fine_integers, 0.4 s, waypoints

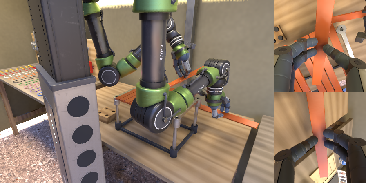R 483 -226 151, 63 -3 -77, 77 7 63, 10, tips 0 -13 144, 12 14 146, -12 14 146. L 409 -46 300, 33 0 -94, -22 -97 -8, 10, tips 0 14 144, 12 -14 146, -12 -13 146. Base. Camera -251 -594 557, 53 76 -38, 81 -58 -1
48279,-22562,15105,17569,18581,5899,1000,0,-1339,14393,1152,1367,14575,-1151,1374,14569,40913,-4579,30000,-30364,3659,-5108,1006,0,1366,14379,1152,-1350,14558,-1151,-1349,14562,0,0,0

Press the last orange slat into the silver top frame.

44878,-22522,14430,21676,15393,6841,31,0,-190,13896,1151,419,14189,-1151,427,14182,32364,-8532,24880,-31212,-3920,-297,0,0,303,13915,1152,-474,14184,-1152,-472,14188,17,21,-2
